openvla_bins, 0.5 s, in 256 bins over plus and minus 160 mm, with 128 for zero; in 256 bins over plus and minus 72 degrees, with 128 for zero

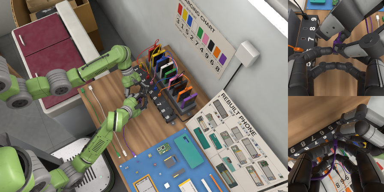R -10 13 1137, 43 -37 82, -39 -90 -19, 2, tips 19 -10 145, 18 8 145, -18 4 147, -18 -5 147. L -28 11 1183, 32 82 48, -87 45 -19, 12, tips 18 14 131, 18 -14 131, -18 -6 130, -18 6 130. Base. Camera 1172, -2 -42 -91

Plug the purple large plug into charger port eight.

128 128 128 128 128 128 0 128 128 128 128 128 128 128 128 128 128 128 128 128 128 128 128 128 128 26 128 132 130 128 122 131 128 123 130 128 133 130 128 128 128
